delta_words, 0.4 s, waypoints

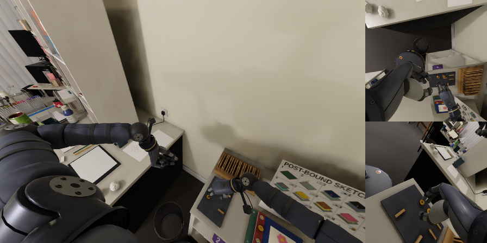R 184 729 244, 0 100 -1, -98 1 21, 31, tips 15 24 124, 24 70 126, 6 70 125, -10 40 66, -21 39 60. L -43 504 324, 87 49 -10, 49 -87 -6, 17, tips 15 -31 125, 24 -62 126, 6 -63 125, -10 -40 66, -21 -39 60. Base. Camera 809, 0 64 77, 100 0 0

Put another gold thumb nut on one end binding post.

R left 33 down 17 away 23 ccw 30 open 1t500499501i500500500m500500500r500500500l500500500 L right 0 tipaway 0 close 1t501499499i500500500m500499500r500500500l500500500 B500500500
